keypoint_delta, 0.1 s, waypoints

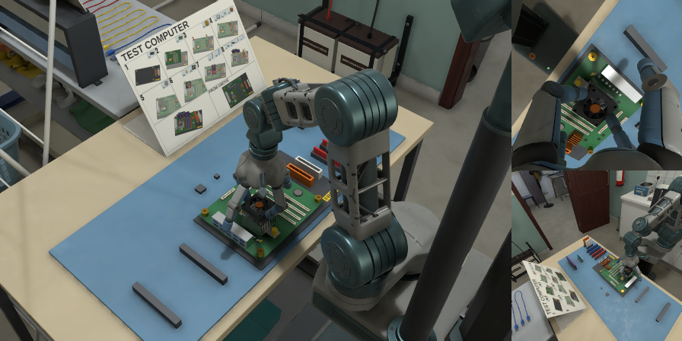R 12 960 825, -5 100 -5, -71 0 71, 51, tips 0 -35 156, 98 0 155, 0 35 158, -98 0 155. Base. Camera 1070, 0 72 70, 100 -1 0

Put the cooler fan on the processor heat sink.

R501502499488500510510501491t500529486i500500500m500455473r500500500 B500500500
